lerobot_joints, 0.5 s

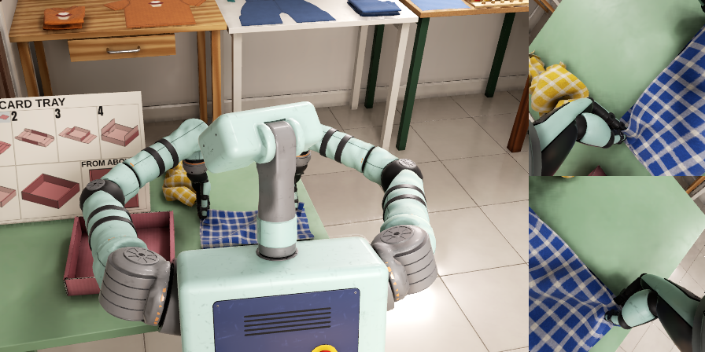R joints 91 44 -61 73 130 -125 90, 568 -136 22, -71 -2 -70, 70 1 -71, 0, tips 12 31 105, 17 42 105, 3 39 106. L joints 91 38 -59 72 129 -125 96, 563 90 22, -71 -1 -71, -71 0 71, 0, tips 12 -39 104, 21 -39 105, 3 -38 105. Torso joints 125. Base. Camera -636 157 972, 81 -14 -57, -16 -99 3
{"right_j1.pos": 90.7, "right_j2.pos": 43.6, "right_j3.pos": -60.8, "right_j4.pos": 73.0, "right_j5.pos": 130.3, "right_j6.pos": -124.7, "right_j7.pos": 90.5, "right_grip.pos": 0, "right_thumb_x.pos": 12.2, "right_thumb_y.pos": 31.4, "right_thumb_z.pos": 104.7, "right_index_x.pos": 16.7, "right_index_y.pos": 41.5, "right_index_z.pos": 105.3, "right_middle_x.pos": 3.4, "right_middle_y.pos": 39.2, "right_middle_z.pos": 105.7, "left_j1.pos": 91.2, "left_j2.pos": 37.9, "left_j3.pos": -59.2, "left_j4.pos": 71.8, "left_j5.pos": 128.9, "left_j6.pos": -125.2, "left_j7.pos": 96.0, "left_grip.pos": 0, "left_thumb_x.pos": 11.8, "left_thumb_y.pos": -38.7, "left_thumb_z.pos": 103.7, "left_index_x.pos": 20.6, "left_index_y.pos": -39.4, "left_index_z.pos": 104.7, "left_middle_x.pos": 3.4, "left_middle_y.pos": -37.9, "left_middle_z.pos": 104.6, "t1.pos": 125.3, "forward.pos": 0.0, "left.pos": 0.0, "turn_left.pos": 0.0}

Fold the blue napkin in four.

{"right_j1.pos": 90.7, "right_j2.pos": 43.5, "right_j3.pos": -60.8, "right_j4.pos": 72.8, "right_j5.pos": 130.3, "right_j6.pos": -124.7, "right_j7.pos": 90.5, "right_grip.pos": 23, "right_thumb_x.pos": 12.5, "right_thumb_y.pos": 24.2, "right_thumb_z.pos": 104.3, "right_index_x.pos": 17.3, "right_index_y.pos": 55.3, "right_index_z.pos": 105.1, "right_middle_x.pos": 3.1, "right_middle_y.pos": 55.0, "right_middle_z.pos": 105.0, "left_j1.pos": 91.3, "left_j2.pos": 37.9, "left_j3.pos": -59.2, "left_j4.pos": 71.8, "left_j5.pos": 129.0, "left_j6.pos": -125.3, "left_j7.pos": 96.0, "left_grip.pos": 24, "left_thumb_x.pos": 12.7, "left_thumb_y.pos": -22.3, "left_thumb_z.pos": 104.1, "left_index_x.pos": 17.8, "left_index_y.pos": -58.1, "left_index_z.pos": 105.2, "left_middle_x.pos": 3.1, "left_middle_y.pos": -54.2, "left_middle_z.pos": 104.8, "t1.pos": 125.2, "forward.pos": 0.0, "left.pos": 0.0, "turn_left.pos": 0.0}
